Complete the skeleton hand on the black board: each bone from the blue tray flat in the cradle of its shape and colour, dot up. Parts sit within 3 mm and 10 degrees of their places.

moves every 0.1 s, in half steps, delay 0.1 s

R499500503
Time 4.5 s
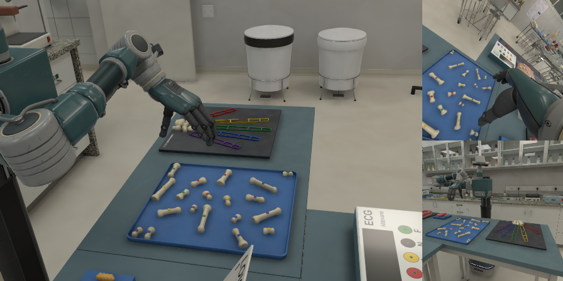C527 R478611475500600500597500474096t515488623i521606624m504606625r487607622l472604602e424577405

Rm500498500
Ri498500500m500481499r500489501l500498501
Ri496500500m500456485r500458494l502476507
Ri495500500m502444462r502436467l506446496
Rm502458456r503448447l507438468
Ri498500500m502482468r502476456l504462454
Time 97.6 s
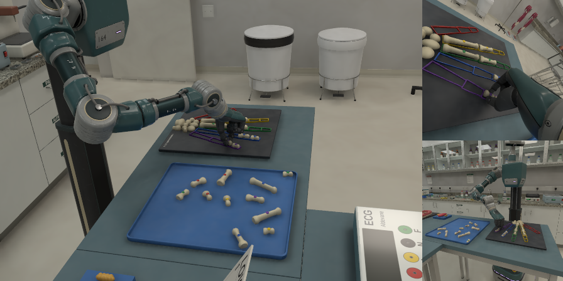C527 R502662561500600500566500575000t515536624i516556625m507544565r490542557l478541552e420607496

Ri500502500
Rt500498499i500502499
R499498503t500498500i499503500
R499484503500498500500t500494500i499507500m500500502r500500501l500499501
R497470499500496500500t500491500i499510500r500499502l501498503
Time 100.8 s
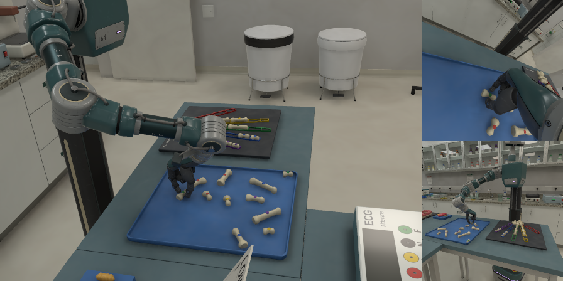C527 R469665497500600500424500565009t515530624i515564625m506543574r490540566l478539559e414592481

Rt500503500i501495500
Rt500503500i501495500
Rt500503500i501495500
Rt500503500
Rt500503500
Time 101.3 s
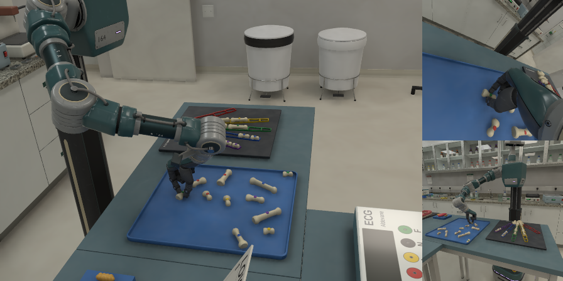C527 R468666498500600500424500565002t515534624i516559626m506543574r490540566l478539559e414592481

Rt500501500i500496499
Rt500505498i501492497m500500498r500501498l501500499
R501500502t500506498i501491497m500500497r500500497l501501497
R501486502t500507498i501491497m500500497
R500468504500502500500m500500497r500500497
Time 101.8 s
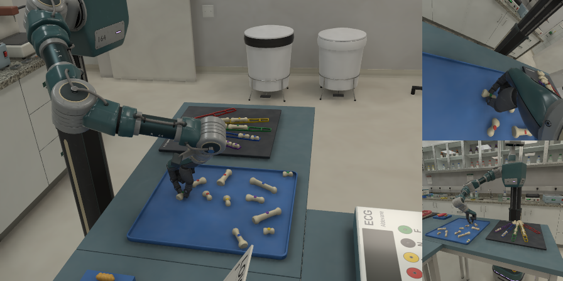C527 R469665498500600500424500565000t515535624i516556625m506543572r490540564l479540557e414592481

R509460520500508500500m500500497r500500497l500500498
R521462541500514500500i501493498m500500497l500500498e511488499
R541468571499524498500m500500497r500500497l500500498e529496511
R557474595500534500500
R564482611500540500500t501508498m500500497l500501498
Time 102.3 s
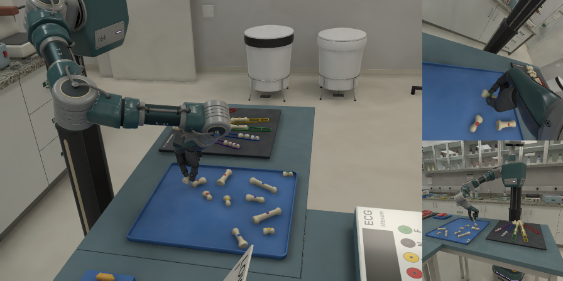C527 R475657507500600499434501575000t515535624i516556626m506544568r491540560l479540554e416590481

R566490615500542500500r499501498
R569494616500542500500
R569498616500542500500e547516545
R569498616499542498500t501507498m500501499r500502499e547512545
R569498616499542498500e545514550
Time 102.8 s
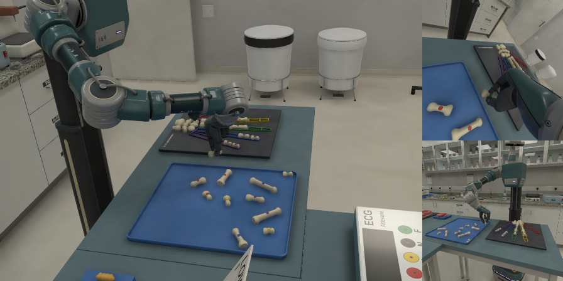C527 R493655536499600499465500594000t515535624i516556626m506544565r490541558l478541552e428595491

R569498616501542497500e546516556
R569500616501544497500e547512560
R569502616499544498500
R569502616499542498500
R565504613499540498500
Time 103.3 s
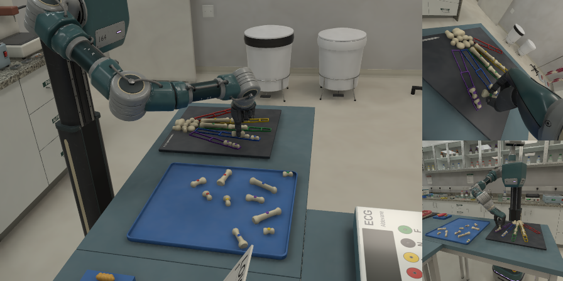C527 R511655566499600500503500600000t515535624i516556626m506545564r490543557l478541552e441597505

R560504602499538498500
R546506580499530498500
R531508554499520498500e521496541
R514512526e511494519
R503514507501504497500e505496506
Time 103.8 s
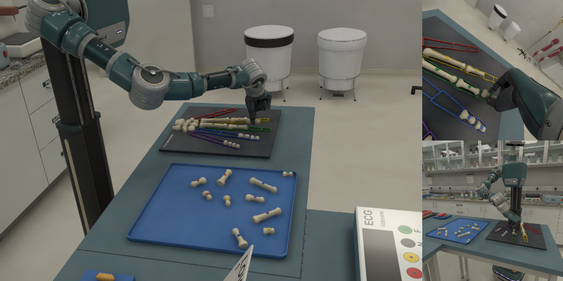C527 R524656586499600500528501596000t515535624i516556626m506545564r490543557l478541552e450598522

R500510500
R497506499499500498500
hold
hold
hold
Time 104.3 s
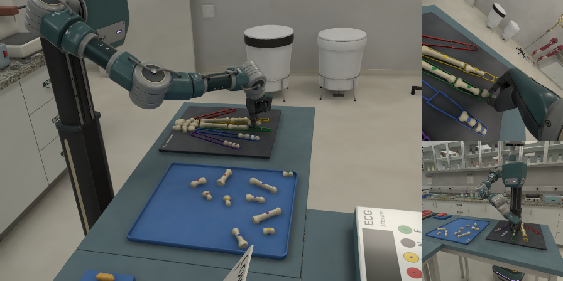C527 R524658586500600500529500596000t515535624i516556626m506545564r490543557l478541552e451598523

hold
R500498500
R499498498
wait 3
R498504505500498500500
R498510505500496500500e507494506
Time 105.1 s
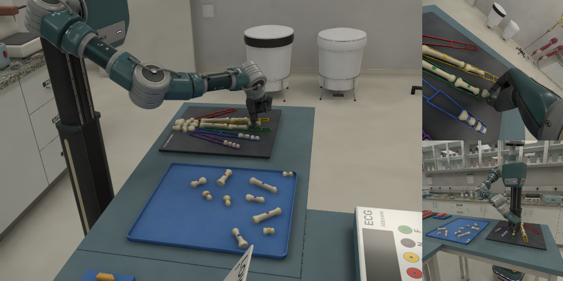C527 R525658586500600500529500596000t515535624i516556626m506545564r490543557l478541552e451598522

R498514505e507492506
R498516501e504494505
R498514501
R498510501
hold
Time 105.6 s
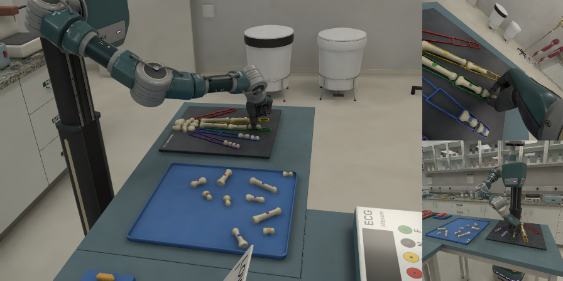C527 R525662586500600500527500596000t515535624i516556626m506545564r490543557l478541552e452597524

hold
Rt501506498i501495498
Rt500502499i500498499
Rt500499500i500501500
Rt500498500i500501500
Rt500497500i500502500
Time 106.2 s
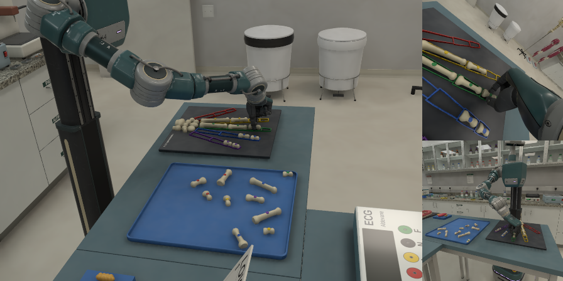C527 R525662587500600500527500596001t515535624i516557626m506545564r490543557l478541552e452597524

R498498501500498500500t500497500i500502500
R496484502t500495500i499507500m500500502r500499501l500500501
R496470500500502500500t500490500i499513499m500499505r500498503l500500503
R488470483499516498500t500493500i499510499m500500504r500497504l500499503
R476478463499534498500i500506500m500499506r500499506l500500503
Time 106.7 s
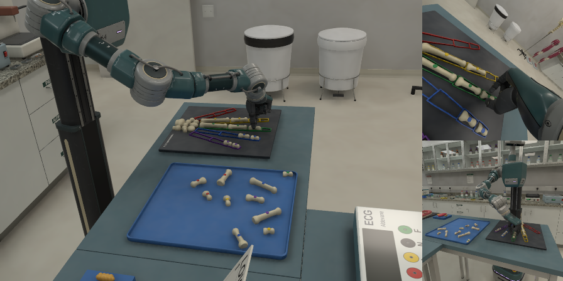C527 R524660587500600500527500596008t515530624i516562626m507545566r490542558l478541553e452596522

R458486433500556500500m500500505r500500505l500500502e440510402
R447488412501574502500m500499504l500500502e412524395
R436492399501588502500i500499500m500500502r500500502e388548409
R434494394500596500500l500500501e379554428
R433498392500600500500r500500501l500500501
